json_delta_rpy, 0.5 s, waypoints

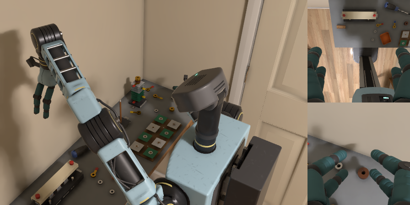R 422 -647 76, 35 -77 -54, -91 -41 0, 37, tips 19 -26 131, 19 27 131, -19 26 131, -19 -27 131. L 506 119 514, 0 0 -100, 0 -100 0, 112, tips 19 66 131, 19 -66 131, -19 -66 131, -19 66 131. Base. Camera -214 786 1302, 38 -67 -64, -86 -51 3

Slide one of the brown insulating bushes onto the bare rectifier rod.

{"right": {"position": {"x": -1.4, "y": -18.1, "z": -14.4}, "rotation": {"roll": -2.4, "pitch": -0.7, "yaw": -10.8}, "thumb": {"thumb_x": 0.0, "thumb_y": -0.1, "thumb_z": 0.0}, "index": {"index_x": 0.0, "index_y": -0.4, "index_z": 0.1}, "middle": {"middle_x": 0.0, "middle_y": 0.2, "middle_z": 0.0}, "ring": {"ring_x": 0.0, "ring_y": -0.3, "ring_z": 0.1}}, "left": {"position": {"x": -0.2, "y": 0.0, "z": 0.2}}, "base": {"forward": -0.3, "left": -0.1, "turn_left": 0.0}}
